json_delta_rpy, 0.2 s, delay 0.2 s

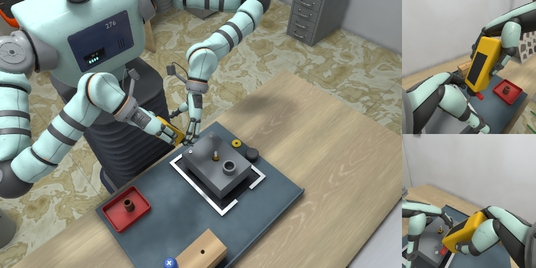R 423 -31 267, 0 47 -88, 100 0 0, 36, tips 13 14 104, 18 62 105, 4 63 105. L 400 19 215, -27 -57 -77, -96 26 14, 81, tips 12 11 103, 18 -90 104, 4 -89 105. Base. Camera 864 -262 877, -49 37 -79, 66 75 -5

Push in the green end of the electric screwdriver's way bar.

{"right": {"grip": 0.27}, "left": {"position": {"x": 11.2, "y": 15.2, "z": 19.3}, "index": {"index_x": 0.0, "index_y": -0.5, "index_z": 1.1}}}
